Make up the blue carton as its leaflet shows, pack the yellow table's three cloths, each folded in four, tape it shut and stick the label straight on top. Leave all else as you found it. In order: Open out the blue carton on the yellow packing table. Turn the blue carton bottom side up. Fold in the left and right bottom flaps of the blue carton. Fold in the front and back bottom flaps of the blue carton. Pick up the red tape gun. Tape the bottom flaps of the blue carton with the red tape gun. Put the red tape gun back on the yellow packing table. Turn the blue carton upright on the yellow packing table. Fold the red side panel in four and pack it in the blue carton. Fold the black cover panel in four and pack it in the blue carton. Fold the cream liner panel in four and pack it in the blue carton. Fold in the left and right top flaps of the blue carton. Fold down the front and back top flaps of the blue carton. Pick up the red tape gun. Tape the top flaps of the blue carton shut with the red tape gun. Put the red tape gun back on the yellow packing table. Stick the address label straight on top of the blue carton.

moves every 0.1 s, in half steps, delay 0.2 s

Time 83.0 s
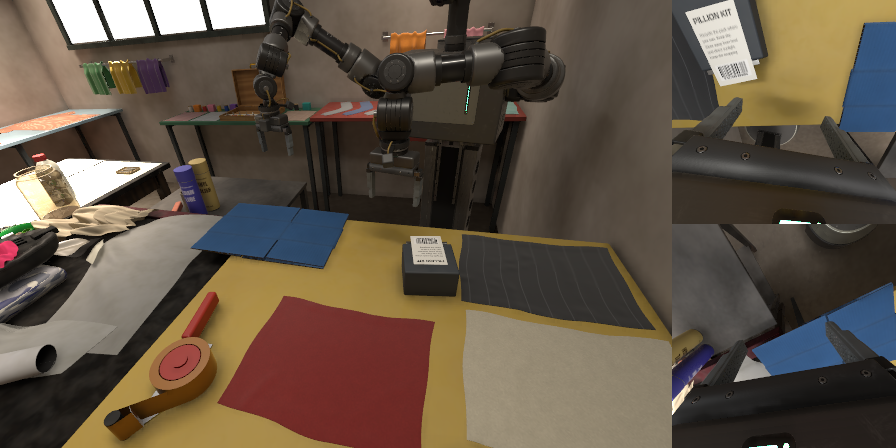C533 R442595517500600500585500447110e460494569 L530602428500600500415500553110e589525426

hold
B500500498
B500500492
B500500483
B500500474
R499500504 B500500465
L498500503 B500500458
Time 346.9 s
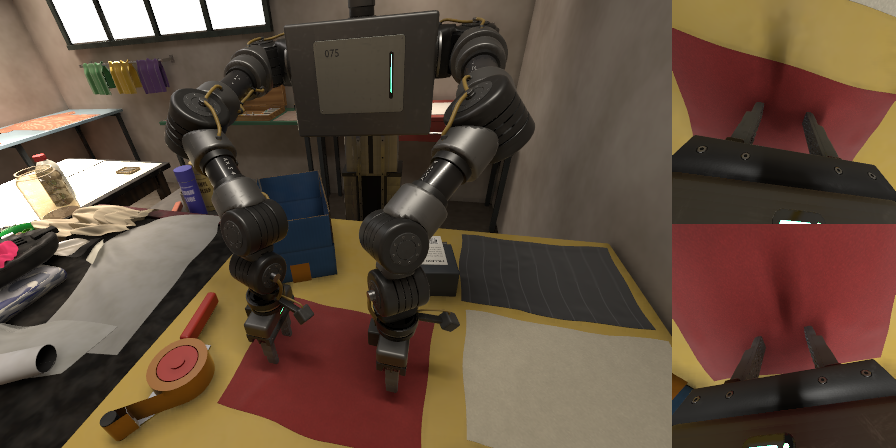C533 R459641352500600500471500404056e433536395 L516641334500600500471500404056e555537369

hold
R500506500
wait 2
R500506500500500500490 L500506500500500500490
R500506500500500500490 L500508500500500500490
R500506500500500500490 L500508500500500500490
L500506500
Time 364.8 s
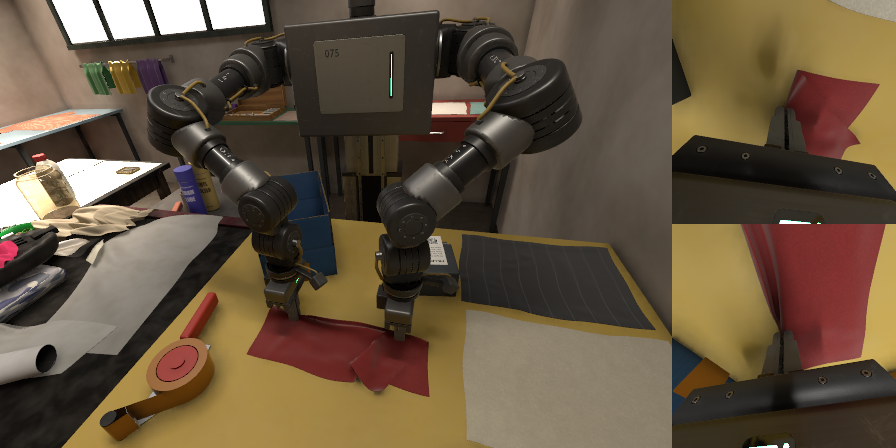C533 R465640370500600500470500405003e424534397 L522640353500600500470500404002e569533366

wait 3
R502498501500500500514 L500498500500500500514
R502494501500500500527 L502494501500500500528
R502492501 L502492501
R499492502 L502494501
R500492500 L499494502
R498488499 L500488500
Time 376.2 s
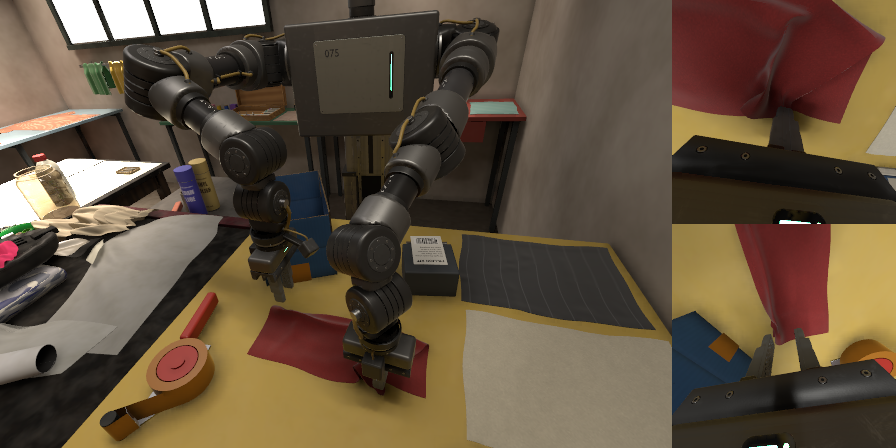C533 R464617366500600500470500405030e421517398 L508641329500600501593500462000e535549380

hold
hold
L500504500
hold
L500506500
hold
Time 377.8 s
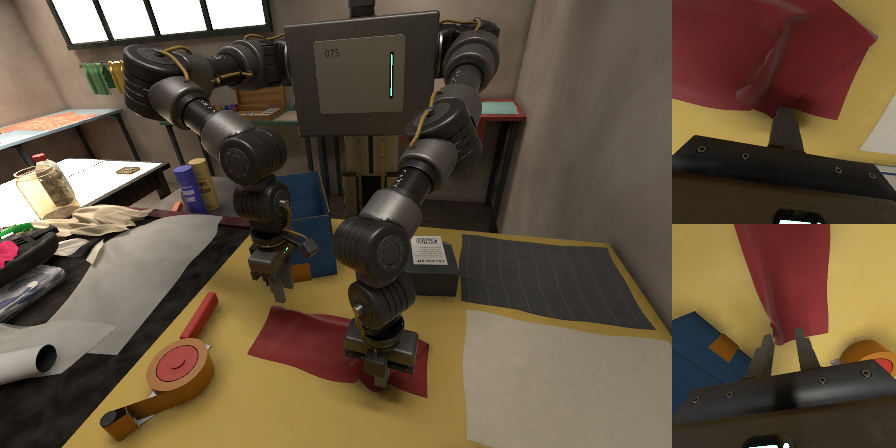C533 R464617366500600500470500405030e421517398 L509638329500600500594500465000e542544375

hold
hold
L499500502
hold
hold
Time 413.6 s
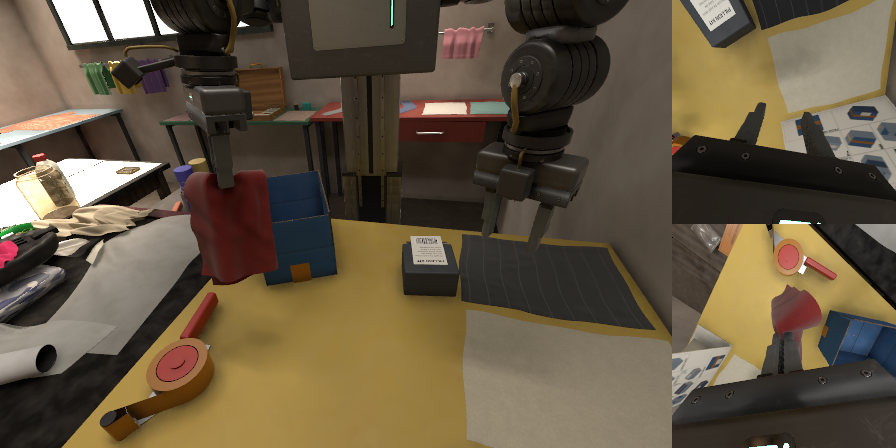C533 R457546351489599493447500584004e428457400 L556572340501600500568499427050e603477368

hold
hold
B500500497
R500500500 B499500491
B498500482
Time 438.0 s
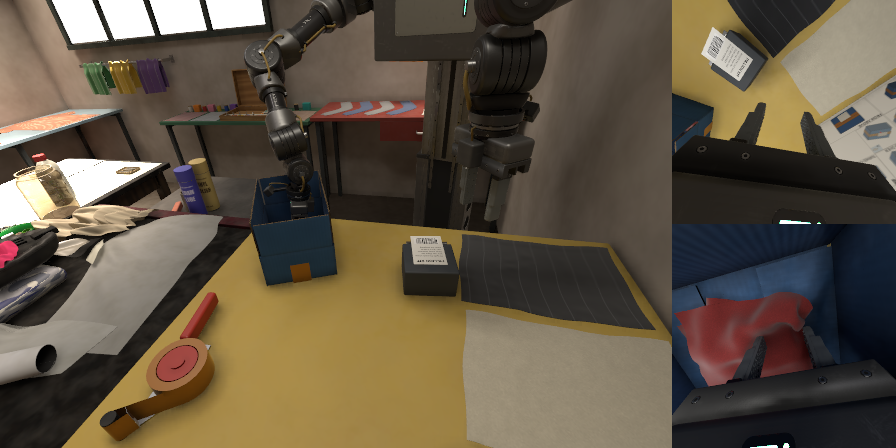C533 R461637447487599498487500599052e451524487 L554572361501600499532499405050e608476368

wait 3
R500504500
R498508499
R500508500
R497506500
R497506500
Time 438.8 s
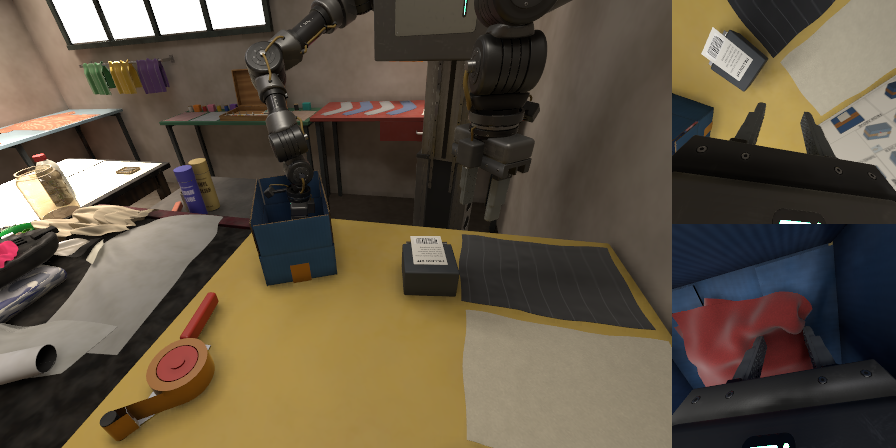C533 R461638447488599499487500599052e452525487 L554572361501600499532499405050e608476368

hold
R500502500
R500502500
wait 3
R500504500
R500506500
hold
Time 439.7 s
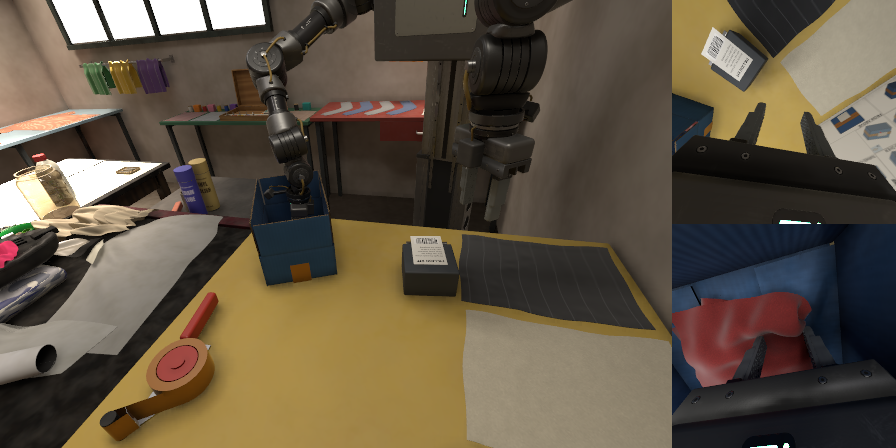C533 R461639447487599499487500599052e452525487 L554572362501600499532499405050e608476368

hold
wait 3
R500506500498500499490
hold
hold
hold
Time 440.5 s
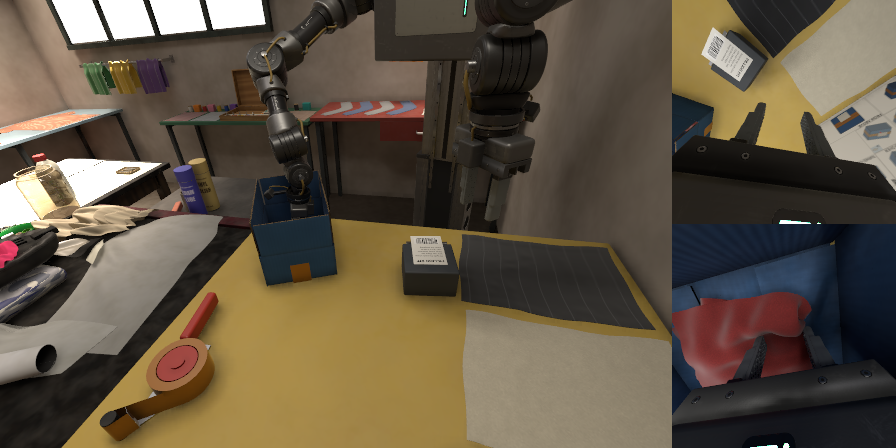C533 R461639448488599499487500599043e452525487 L554572362500600499532499405050e608476368

R501506498500500500490
R501504498500500500490
hold
R498506499
R500506500498500499490
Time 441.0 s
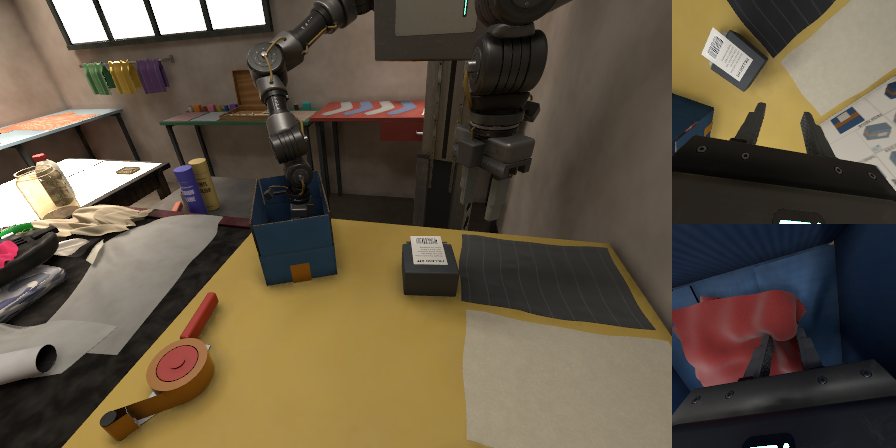C533 R461639447488599499487499599033e452525487 L554572362500600499532499405050e608476368

R500506500498500499490
R498506503500500500490
R498506503500500500490
R500506503500500500490
hold
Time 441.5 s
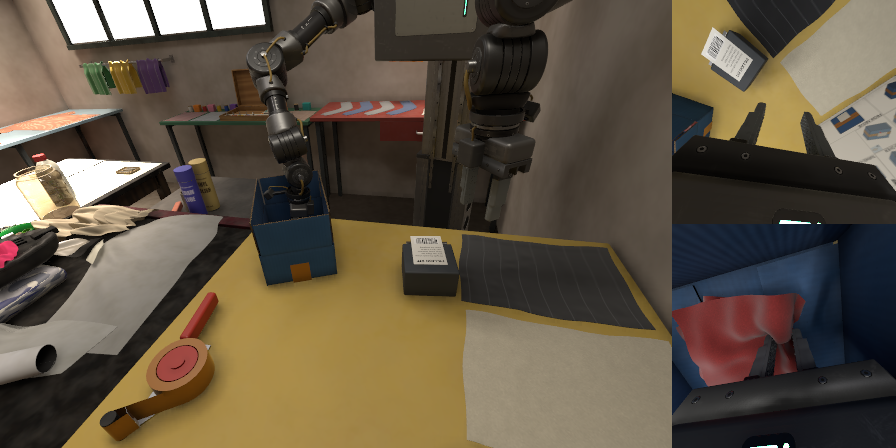C533 R461639447488599498487500599016e452525487 L554572361500600499532499405050e608476368

R499508504502500501492
R499506504
R500508507501500498494
R500508507501500498494
L499498502
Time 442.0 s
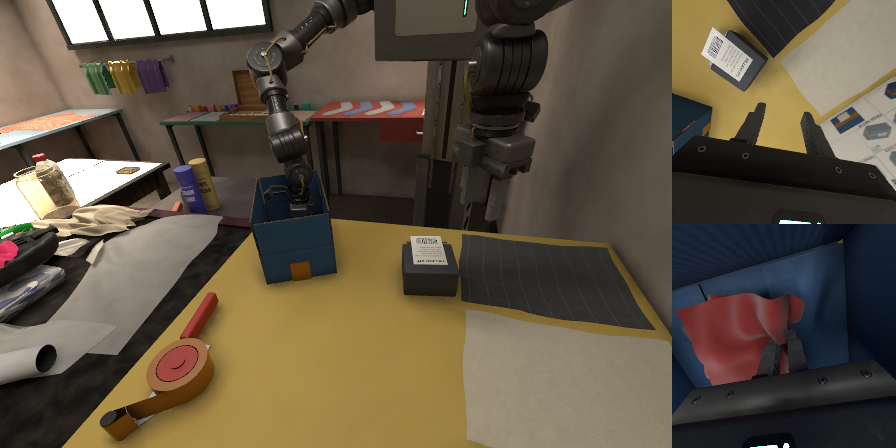C533 R461639447488599498487500599006e452525487 L554572361500600499532499405050e608476368

hold
hold
R501506506502500501490
hold
hold
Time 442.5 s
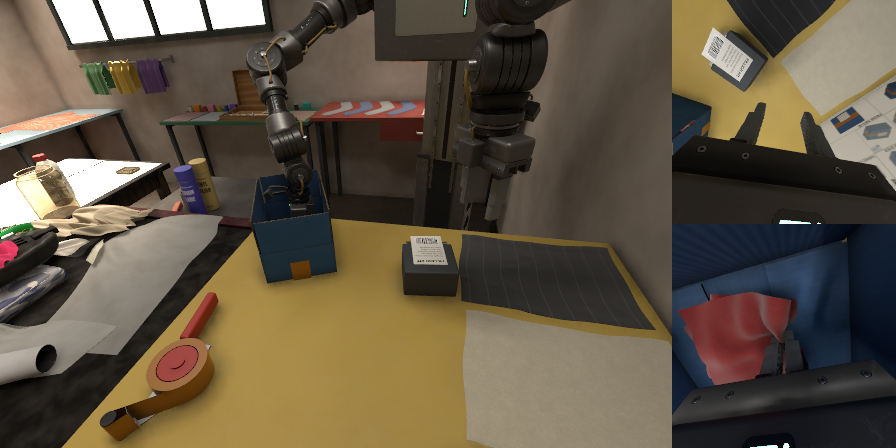C533 R461639447488599498487501599005e452525487 L554572362500600499532499405050e608476368

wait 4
R500500503
R499498504
R500494503501500498500
R500492503
R500488500
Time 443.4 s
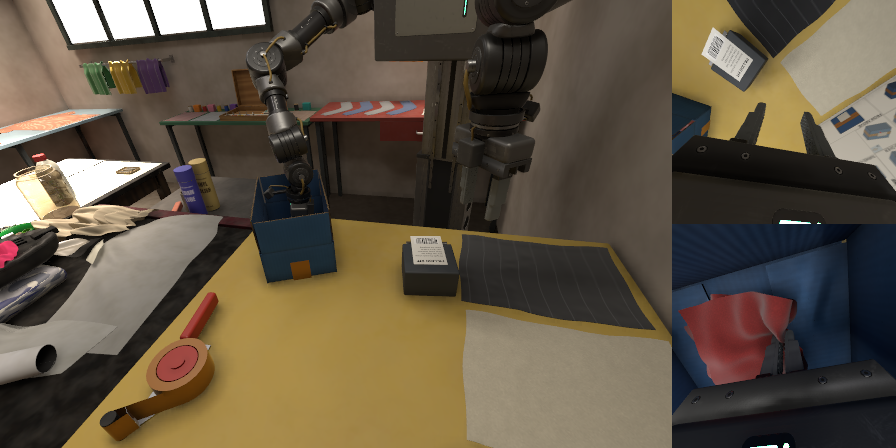C533 R461639447488599498487500599005e452525487 L554572362501600499532499405050e608476368

R501488498
R502482494
R503478490
R502474487
R502474487
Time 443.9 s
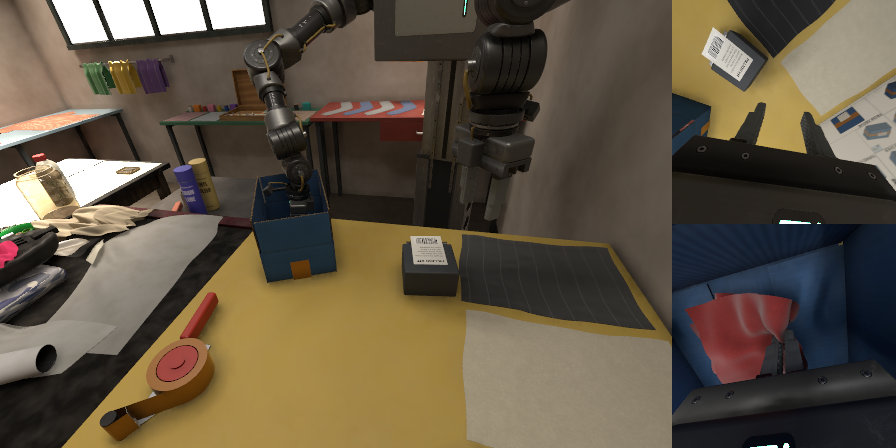C533 R461635446488599498487500599005e450522487 L554572362501600499532499405050e608476368

R502472487
R503472485
R502472484
R502474484
R502474487
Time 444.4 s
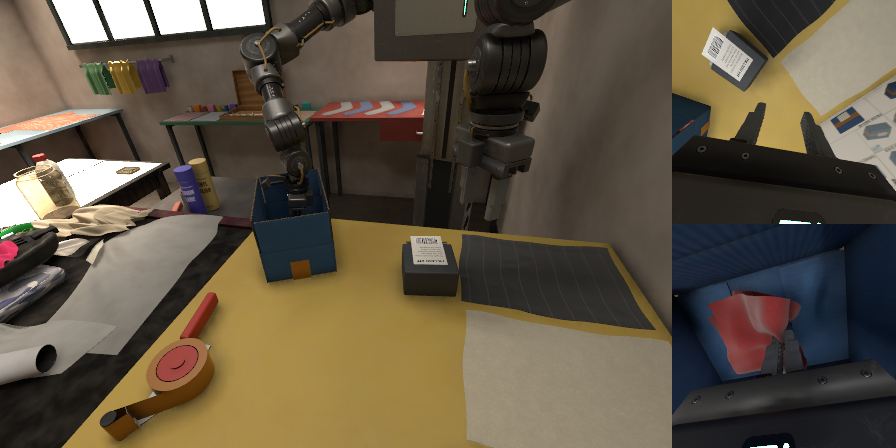C533 R462628443488599499487500599005e450518485 L554572362501600499532499405050e608476368

R503476490
R501484491
R500494497
L500500500
hold
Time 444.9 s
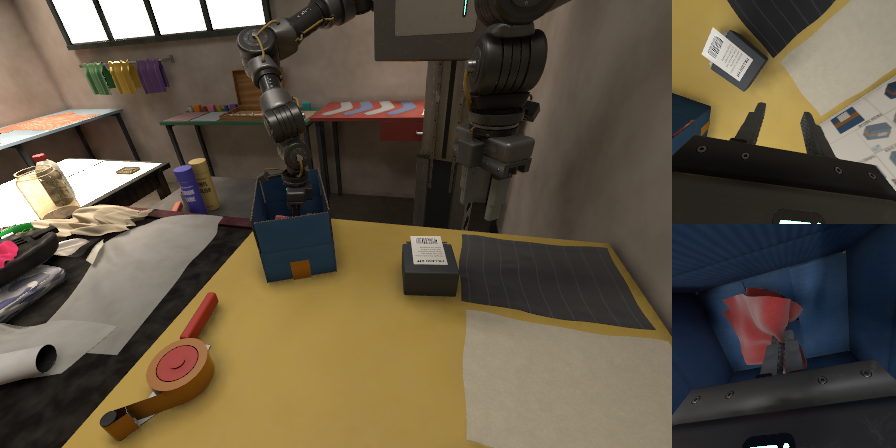C533 R462623440488599499487500599005e449515484 L554572362501600499532499405050e608476368

R500500500
hold
R501494496
R503482490
R503474482
R502472480
R502470480
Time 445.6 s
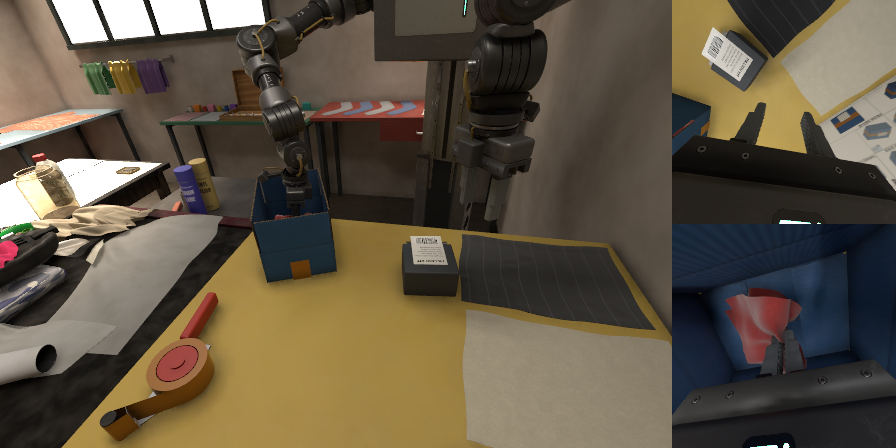C533 R462620438488599498487500599005e449513483 L554572362501600499532499405050e608476368

R505470479
R504472481
R502470480
R502472480
R502472480
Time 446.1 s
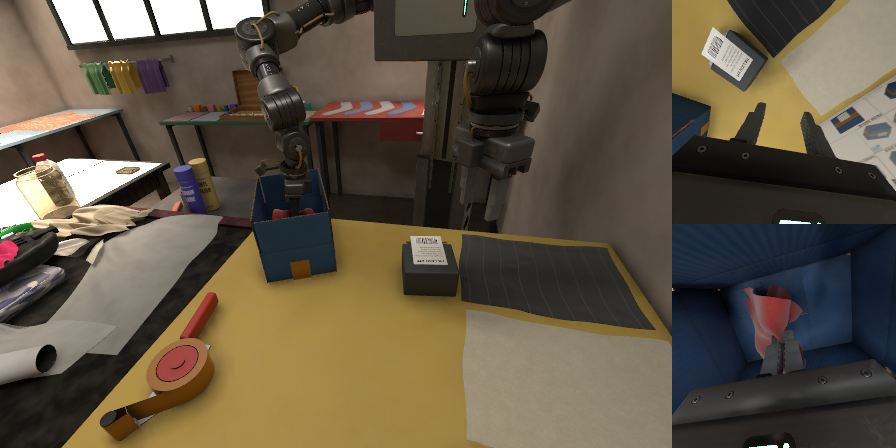C533 R463613433488599499487500599005e450509479 L554572362501600499532499405050e608476368

R503472482e507476483
R503470482
R502472484
R502474484
R502474484
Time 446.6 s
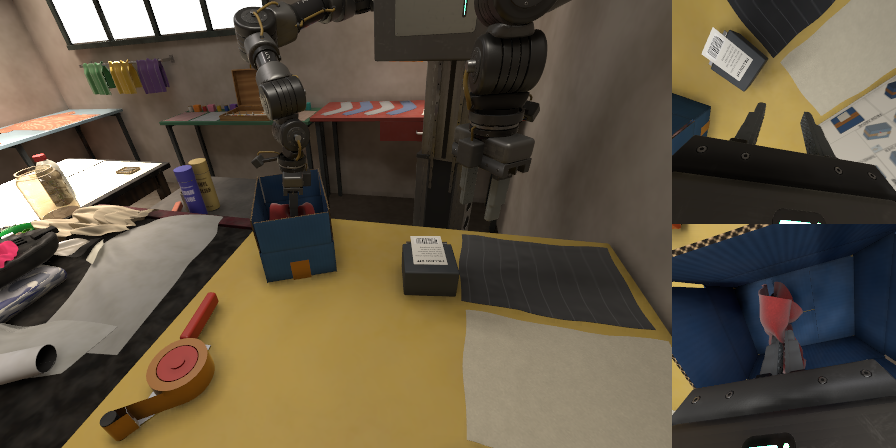C533 R464606428488599499487500599005e452503476 L554572361501600499532499405050e608476368

R502474484
R502472484
R503474485
R504474484
R502474484
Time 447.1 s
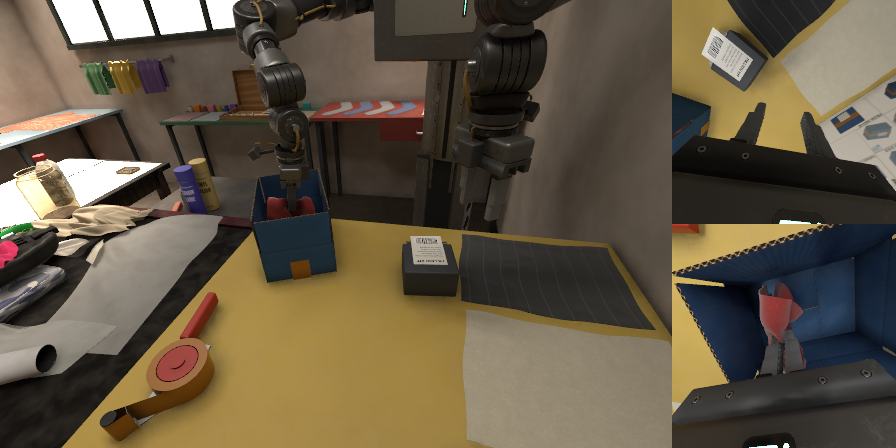C533 R464599424488599499487500599005e453499474 L554572361501600499532499405050e608476368

R502472484
R502474484
R502478487
hold
hold
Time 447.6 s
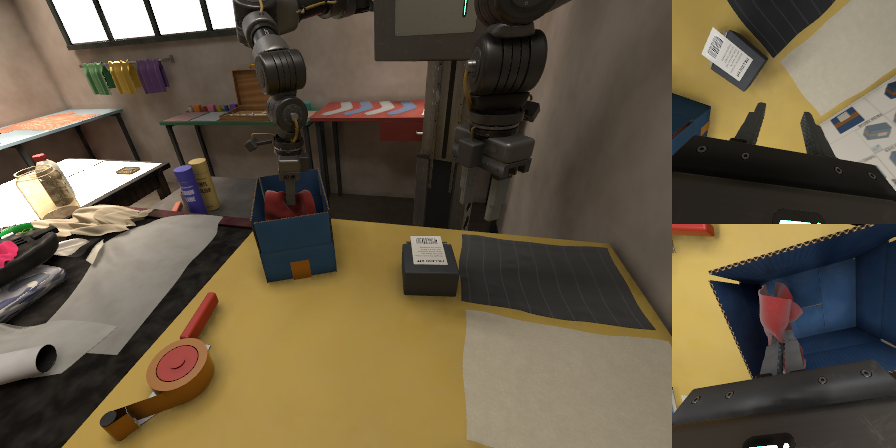C533 R465593420488599499487500599005e454496471 L554572362501600499532499405050e608476368

hold
hold
hold
hold
hold
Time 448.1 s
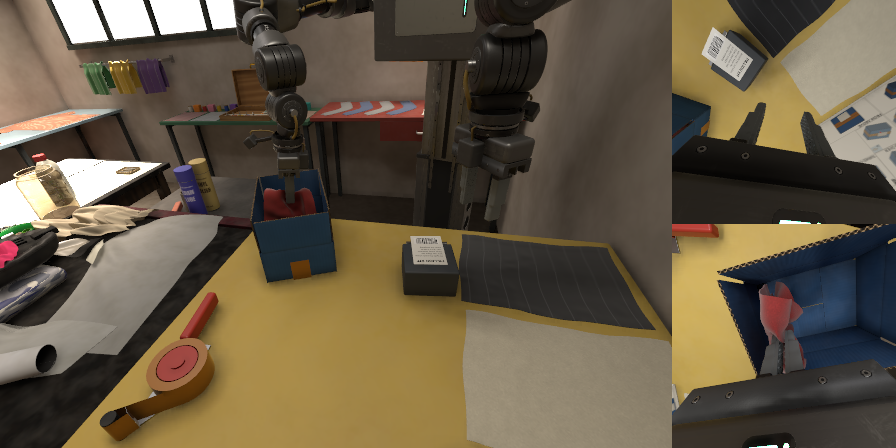C533 R465592420488599499487500599005e455495471 L554572362501600499532499405050e608476368

hold
hold
hold
hold
hold
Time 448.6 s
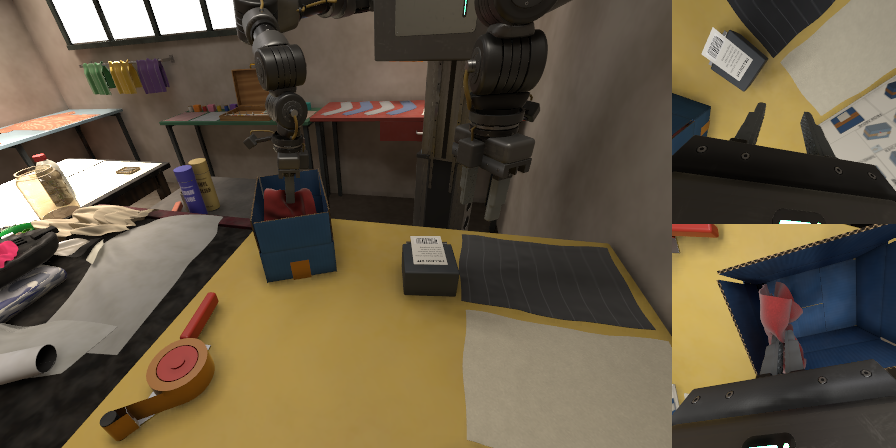C533 R465592420488599499487500599005e455495471 L554572362501600499532499405050e608476368

hold
hold
hold
R502508494
R502518487
R503522482
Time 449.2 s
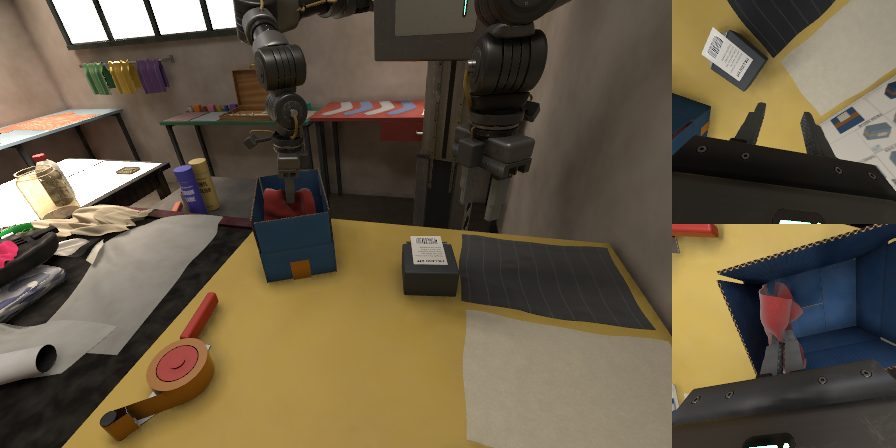C533 R465592419488599499487500599005e455496471 L554572362501600499532499405050e608476368

R501520481
R503520482
R503522482
R503520482
R502520484
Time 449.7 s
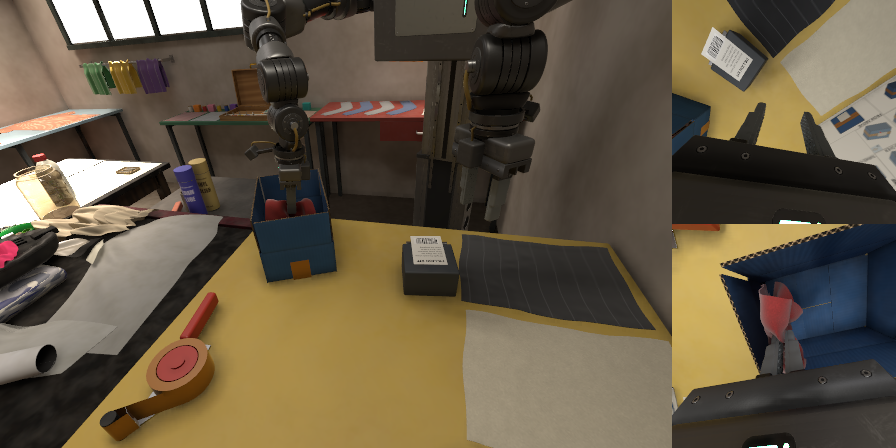C533 R465598415488599499487500599005e460500467 L554572361501600499532499405050e608476368

R502522494
R500524503
R499524509
R497522510
R499522512
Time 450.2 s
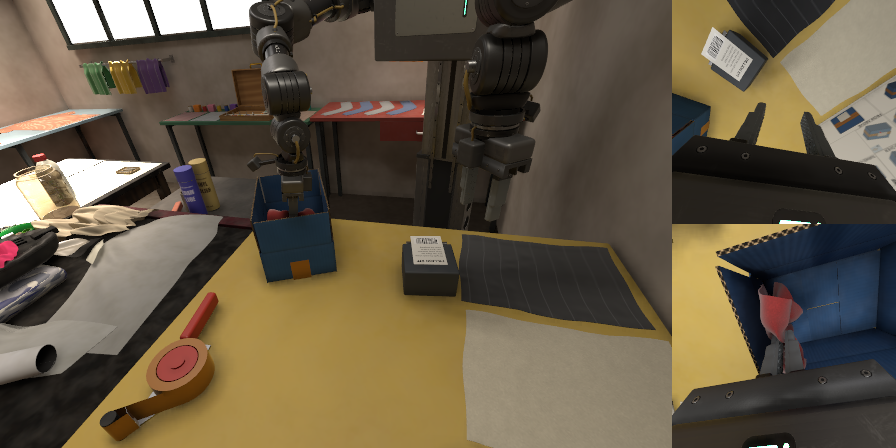C533 R466604413488599499487500599005e463504466 L554572361501600499532499405050e608476368

R499522512
R498518516
R496514522
R497512525
R499512526
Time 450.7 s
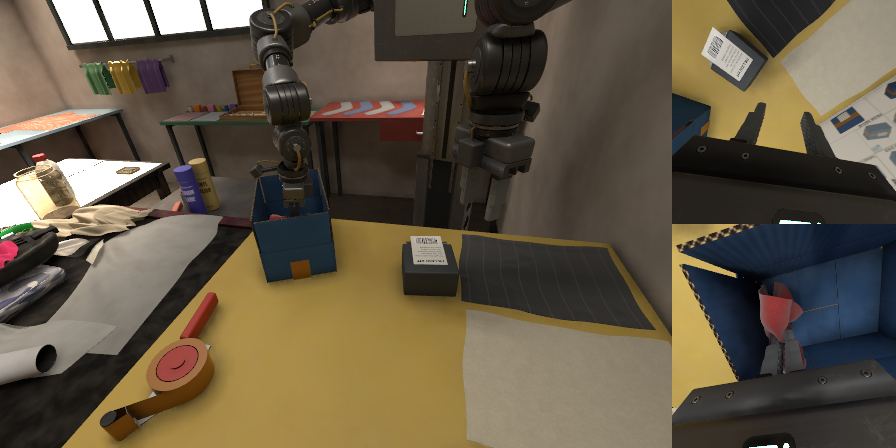C533 R465609418488599499487500599005e461507468 L554572361501600499532499405050e608476368

R497512525
R498512523
R498512523
R497512525
R497512525
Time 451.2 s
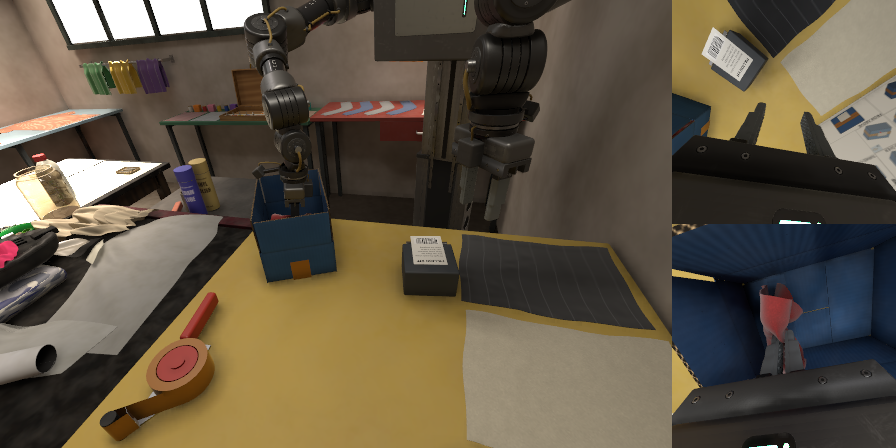C533 R464612424488599499487500599005e457509472 L554572361501600499532499405050e608476368

R497514525
R497516525
R498516523
R496514522
R496514522
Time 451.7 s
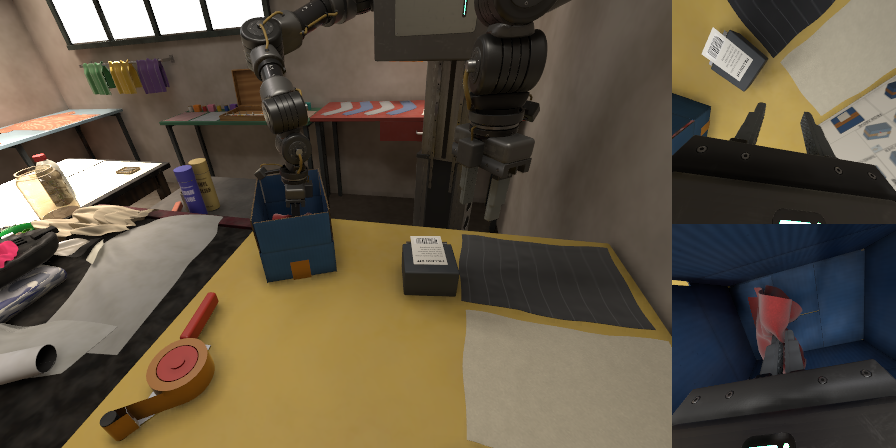C533 R464616430488599499487500599005e454511477 L554572362501600499532499405050e608476368

R498516523
R497516525
R497520525e493506510
R498520523
R496522522
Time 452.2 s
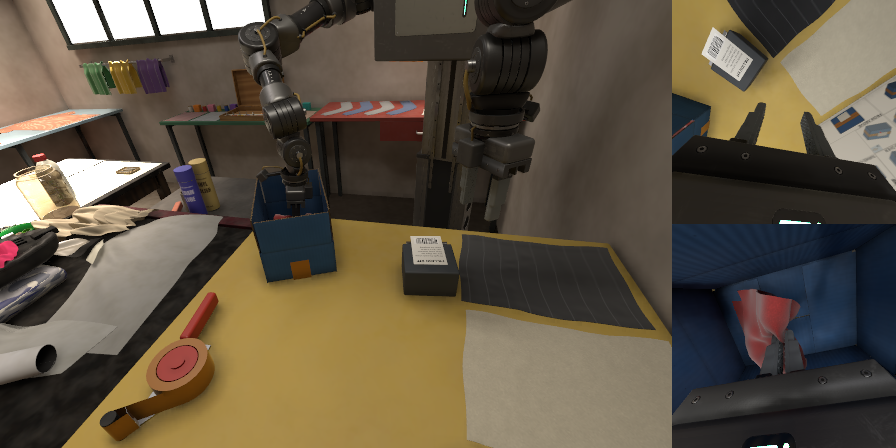C533 R463620435488599499487500599005e451513480 L554572362501600499532499405050e608476368

R496522522
R498524523
R498524523
R498522523
R498520523
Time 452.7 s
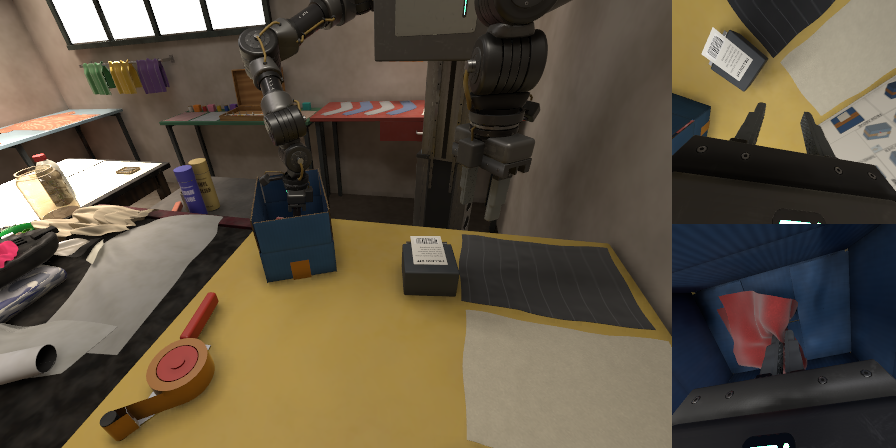C533 R462626441488599499487500599005e450517484 L554572362501600499532499405050e608476368

R498522523
R498526520
R497526518
R497526518
R499526519
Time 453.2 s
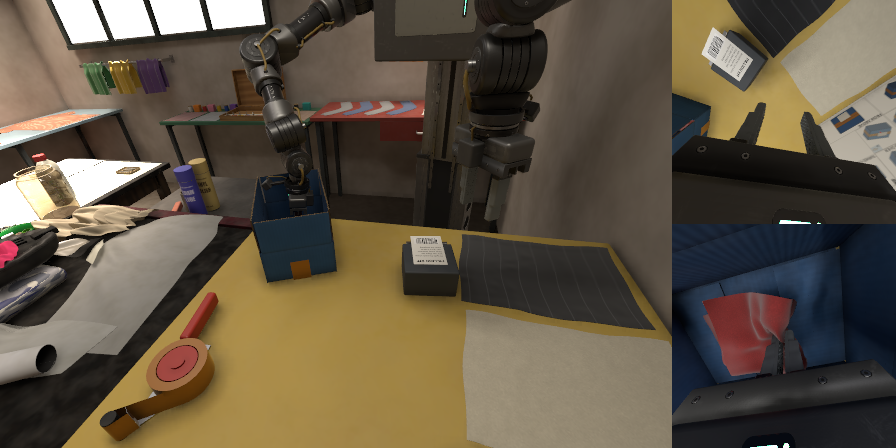C533 R461632447488599499487500599005e449521487 L554572362501600499532499405050e608476368

R499524519
R498514513
hold
hold
hold
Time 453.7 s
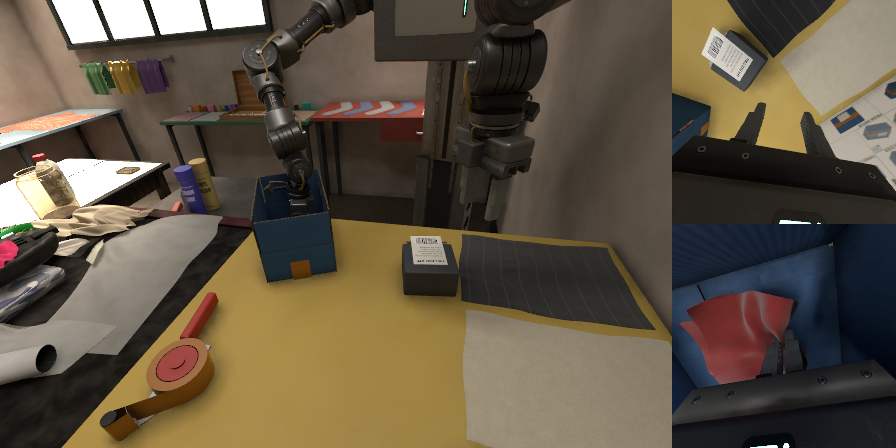C533 R461637450488599498487500599005e449523490 L554572362501600499532499405050e608476368

hold
hold
R500504500
R500506500
hold
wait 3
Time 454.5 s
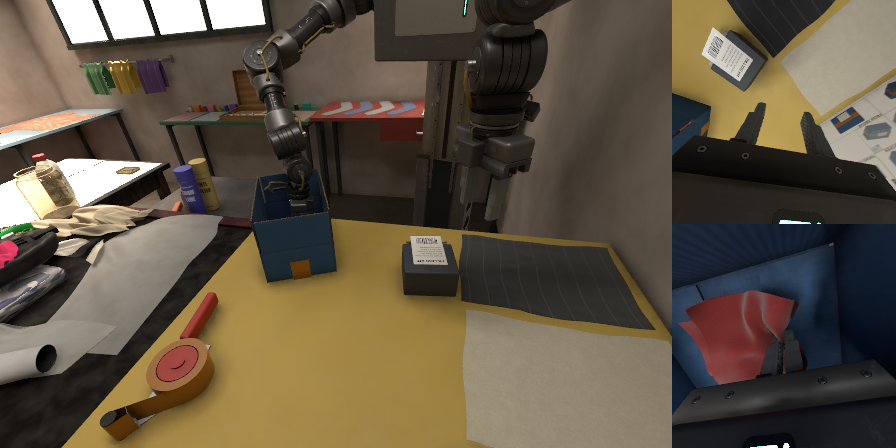C533 R461637450488599499487500599005e450524489 L554572362501600499532499405050e608476368

hold
R500500500500500500514
R500500500500500500509
hold
R499502502
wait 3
